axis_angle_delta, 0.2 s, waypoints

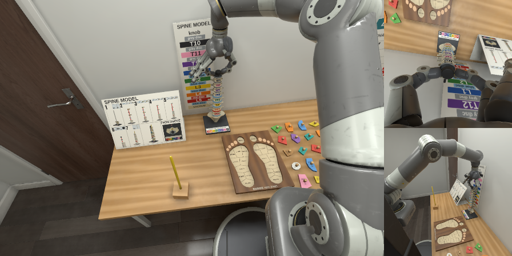R 321 -627 371, 0 0 -100, 94 33 0, 27, tips 0 -26 158, 30 124 157, 0 25 160, -30 122 160. Base. Camera 310 97 858, 14 -62 -77, -99 -13 -8

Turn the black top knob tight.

position: 0.1 0.1 0.0; rotation: 0.00 0.00 -1.00 2.5; gripper: 2.6; thumb: 0.0 -0.3 0.0; index: 0.0 0.0 0.0; middle: 0.0 -0.5 0.0; ring: 0.0 0.4 -0.3
base: 0.0 0.0 0.0
